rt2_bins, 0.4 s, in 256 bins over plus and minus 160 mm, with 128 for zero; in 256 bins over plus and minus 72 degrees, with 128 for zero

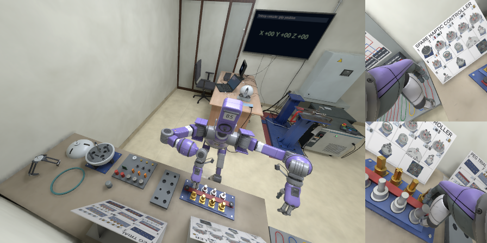R 493 -100 85, 0 1 -100, 100 -1 0, 35, tips 14 22 124, 24 72 126, 6 72 125, -10 40 63. L 530 350 243, 0 0 -100, -100 0 0, 54, tips 15 -12 124, 24 -81 125, 6 -81 125, -10 -40 66. Base. Camera 961 -102 1000, -75 -21 -63, -31 95 6

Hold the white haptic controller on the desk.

0 132 119 173 128 128 128 161 128 128 128 128 128 128 128 128 128 128 128 129 129 76 128 128 128 128 0 129 142 127 128 114 127 128 114 128 128 128 128 128 128 128
